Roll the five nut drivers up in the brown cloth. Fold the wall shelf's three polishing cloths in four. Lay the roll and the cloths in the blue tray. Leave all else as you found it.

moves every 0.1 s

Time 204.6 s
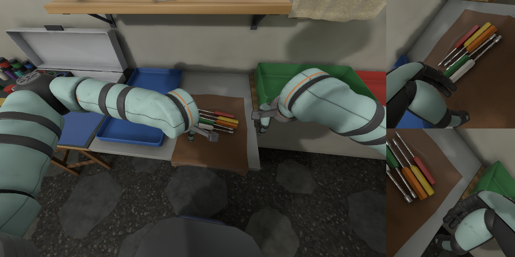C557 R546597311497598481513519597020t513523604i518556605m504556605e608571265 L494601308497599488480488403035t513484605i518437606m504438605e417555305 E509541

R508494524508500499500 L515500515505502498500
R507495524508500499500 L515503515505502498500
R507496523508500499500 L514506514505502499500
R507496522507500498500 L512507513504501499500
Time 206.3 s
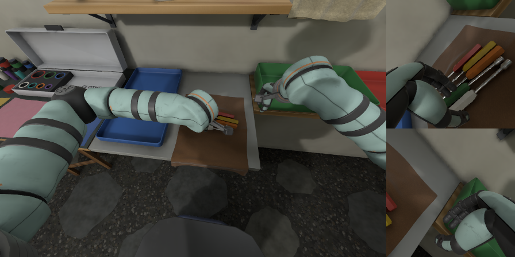C557 R552595330500600500513500599020t513523604i518556605m504556605e605577265 L506607321500600500476500403035t513484605i518437606m504438605e425564305 E509541

L499504499
L499504499
L499504498
L499504498
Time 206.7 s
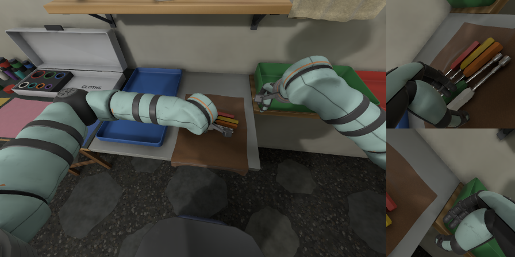C557 R552595330500600500513500599020t513523604i518556605m504556605e605577265 L505609321500600500476500403035t513484605i518437606m504438605e425565305 E509541

L499503499501500499500
L499503498
L499503498
L499503497
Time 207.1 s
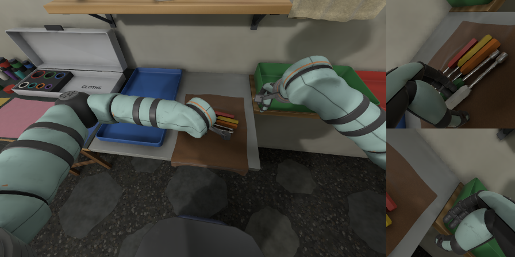C557 R552595330500600500513500599020t513523604i518556605m504556605e605577265 L505612321501600501476501403035t513484605i518437606m504438605e424567305 E509541

L499502496
L498502495
L498502495m500499500
L499502494
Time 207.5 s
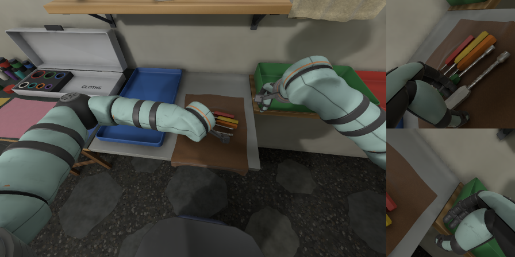C557 R552595330500600500513500599020t513523604i518556605m504556605e605577265 L505613319500600501476501403035t513484605i518437606m504438605e424568304 E509541

L499501494
L498501495
hold
hold
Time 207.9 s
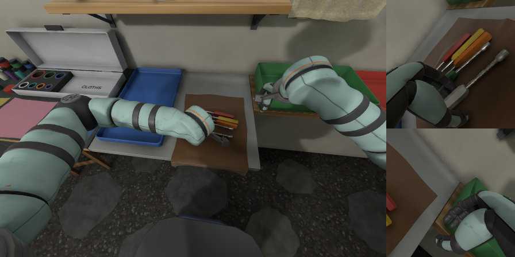C557 R552595330500600500513500599020t513523604i518556605m504556605e605577265 L504614317501600501476501403035t513484605i518437606m504437605e424569304 E509541

L500498499
hold
Lt500496500i500506500m500504500
Lt500495500i500507500m500505500
Lt500495500i500507500m500505500
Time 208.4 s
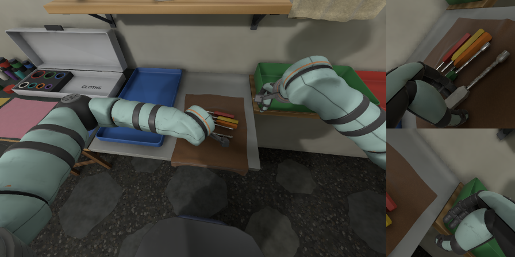C557 R552595330500600500513500599020t513523604i518556605m504556605e605577265 L504614317500600501476501403029t513482605i518441606m504440605e424569304 E509541

Lt500495500i500507499m500505500
Lt500495500i500507499m500505500
Lt500495500i500506500m500505500
Lt500495500i500505500m500505500
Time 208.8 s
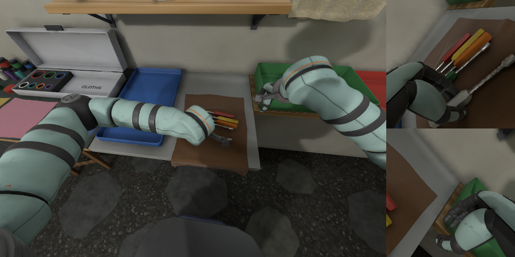C557 R552595330500600500513500599020t513523604i518556605m504556605e605577265 L504614317500600501476501403017t513477605i518448606m504446605e424569304 E509541

Lt500501500i500499500m500505500
Lt500496499i500504499m500501500
Lt501484495i499511496m500503498
Lt503473490i499517493m500506496
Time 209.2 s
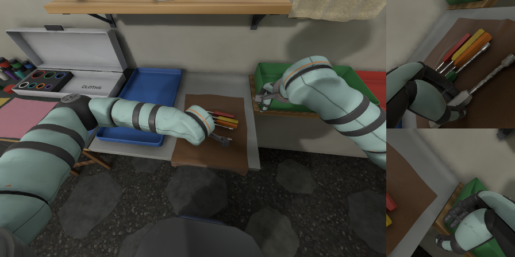C557 R552595330500600500513500599020t513523604i518556605m504556605e605577265 L504614317500600501476501403015t513476605i518450606m504448605e424569304 E509541

Lt504469487i499520491m500509496
Lt504471487
hold
Li501521491
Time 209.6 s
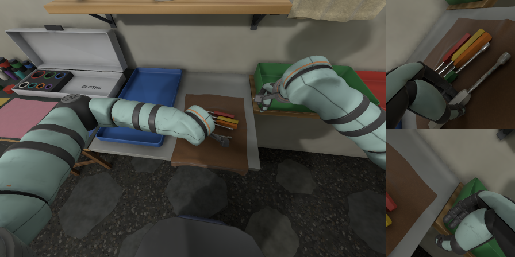C557 R552595330500600500513500599020t513523604i518556605m504556605e605577265 L504614317501600501476501403013t513474604i515450605m503449605e424569304 E509541

Lt503472487
hold
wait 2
L499499499
hold
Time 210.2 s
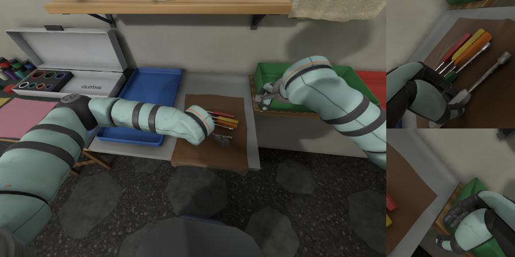C557 R552595330500600500513500599020t513523604i518556605m504556605e605577265 L504614317501600501476501403013t513474604i516449606m503449605e424569304 E509541

hold
L500496499
L500491500
L499486500t502472488i500522490m501509496
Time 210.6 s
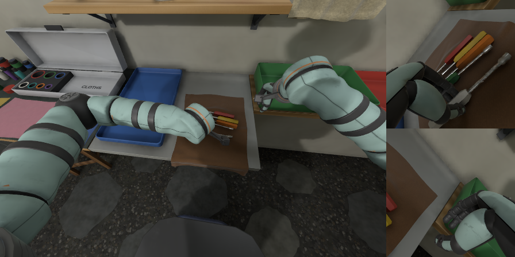C557 R552595330500600500513500599020t513523604i518556605m504556605e605577265 L504612318500600501476501403013t513474604i516449606m503449605e424568304 E509541

L499483499500500501500
L500484499
L501487500499501500500
L501491505
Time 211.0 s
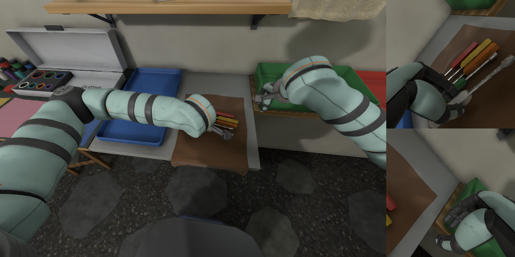C557 R552595330500600500513500599020t513523604i518556605m504556605e605577265 L504606318500600500475500403013t512475604i518450606m504448605e424564305 E509541

L501493510500502500500
L501495515
L501496518500502500500
L501497519500503500500
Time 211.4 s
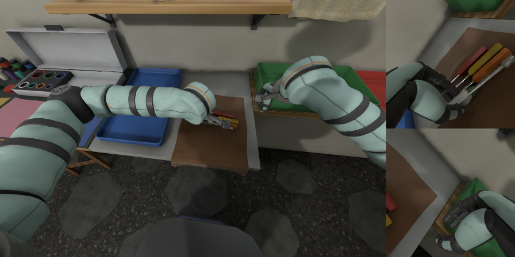C557 R552595330500600500513500599020t513523604i518556605m504556605e605577265 L505605326500600499472499404013t512475604i518450606m504448605e424563305 E509541

L502497519
L502498519501502500500
L501499519
L501501519501501499500
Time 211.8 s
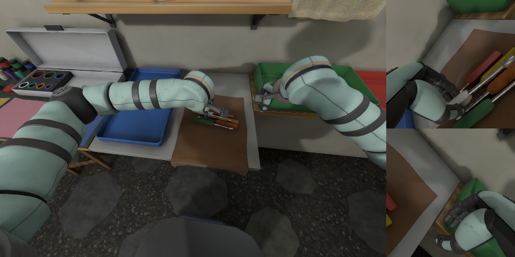C557 R552595330500600500513500599020t513523604i518556605m504556605e605577265 L506605334499600500470500405013t512475604i518450606m504448605e424564305 E509541

L501502518500502499500
L501503514
L500504509501501500500
L499507504
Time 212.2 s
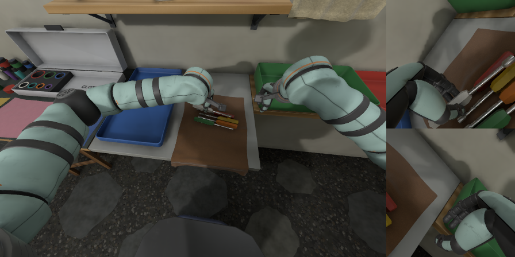C557 R552595330500600500513500599020t513523604i518556605m504556605e605577265 L506607341500600500467500405013t512475604i518450606m504448605e425566305 E509541

L499510500
L500510499
L500507499
L500503498
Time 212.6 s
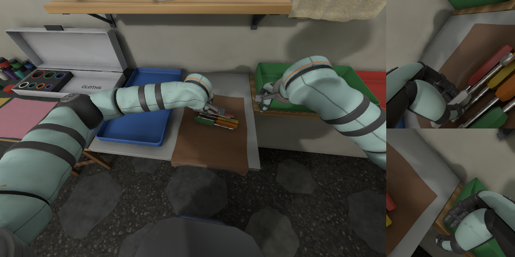C557 R552595330500600500513500599020t513523604i518556605m504556605e605577265 L507612341500600500467500405013t512475604i518450606m504448605e425568304 E509541

hold
hold
hold
L499499499t503477491i499517493m500508496
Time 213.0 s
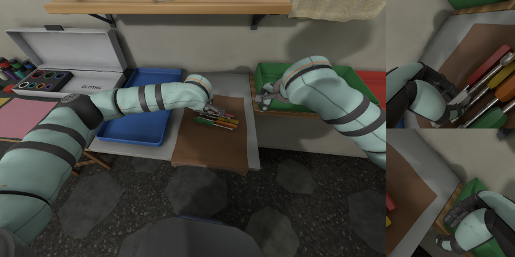C557 R552595330500600500513500599020t513523604i518556605m504556605e605577265 L507612341500600500467500405013t512474604i518450606m504448605e425569304 E509541

Lt501491498i500507498m500503499
Lt500501500i500499500m500499500
Lt500501500m500499500
Lt500501500i499498500m500498500
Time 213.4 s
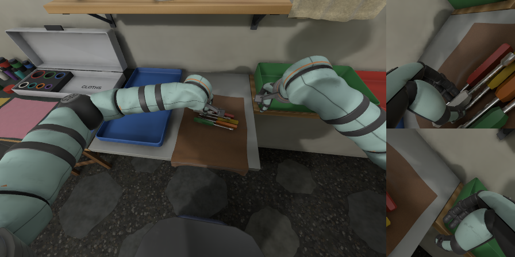C557 R552595330500600500513500599020t513523604i518556605m504556605e605577265 L506612341500600500467500405017t511477605i518448606m503447606e425569304 E509541

Lt500501500i499498500m500498500
Lt500504500i500494500m500495500
Lt501505500i500492500m500494500
Lt501503500m500496500
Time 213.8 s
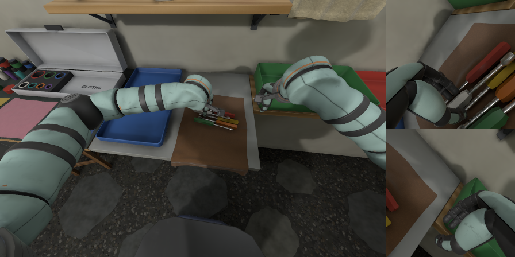C557 R552595330500600500513500599020t513523604i518556605m504556605e605577265 L507612341500600500467500405027t512481605i518442606m503441606e425569304 E509541

hold
Li500499500
hold
hold
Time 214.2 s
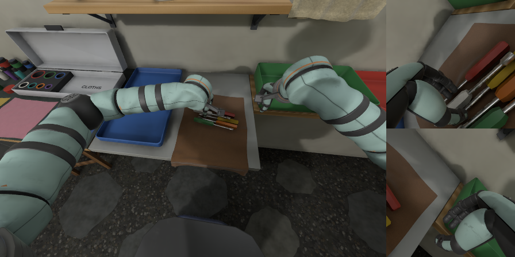C557 R552595330500600500513500599020t513523604i518556605m504556605e605577265 L507612341500600500467500405029t512481605i518440606m503441606e425569304 E509541

hold
L500494499
L500489499
L499485499
